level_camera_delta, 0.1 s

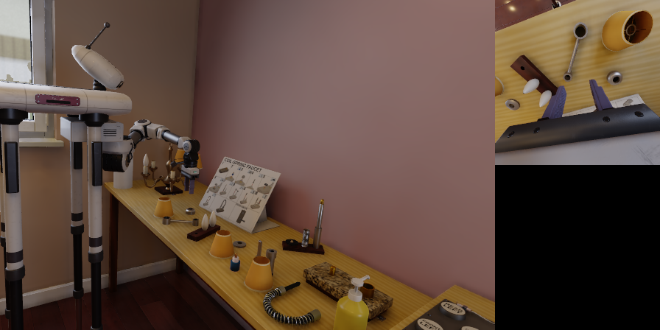R -253 460 1589, 0 100 0, -57 0 82, 45. Base. Camera 637, 2 19 98, 100 -9 0

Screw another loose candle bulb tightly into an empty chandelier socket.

R525508470500480499500 B500500500
